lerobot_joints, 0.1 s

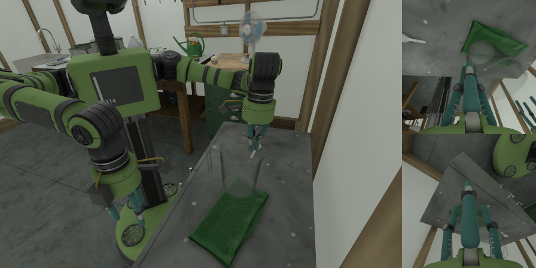R joints 108 8 -114 64 -64 80 -64, 559 -35 155, 0 0 -100, -91 -41 0, 59. L joints 65 52 -41 91 78 -116 110, 497 328 175, 2 -8 -100, 98 -17 3, 6. Torso joints 682. Camera 899 27 540, -79 28 -54, 37 92 -7
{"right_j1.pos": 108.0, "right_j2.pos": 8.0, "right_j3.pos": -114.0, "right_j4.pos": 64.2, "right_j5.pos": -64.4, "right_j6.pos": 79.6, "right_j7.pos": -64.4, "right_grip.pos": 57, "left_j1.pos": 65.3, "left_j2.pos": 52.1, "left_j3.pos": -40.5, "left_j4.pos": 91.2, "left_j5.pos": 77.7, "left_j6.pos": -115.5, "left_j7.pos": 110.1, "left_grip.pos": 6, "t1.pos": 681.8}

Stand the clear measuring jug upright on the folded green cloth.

{"right_j1.pos": 108.0, "right_j2.pos": 8.0, "right_j3.pos": -114.0, "right_j4.pos": 64.3, "right_j5.pos": -64.4, "right_j6.pos": 79.7, "right_j7.pos": -64.4, "right_grip.pos": 57, "left_j1.pos": 69.9, "left_j2.pos": 42.1, "left_j3.pos": -44.4, "left_j4.pos": 81.3, "left_j5.pos": 72.3, "left_j6.pos": -113.9, "left_j7.pos": 109.4, "left_grip.pos": 4, "t1.pos": 681.8}
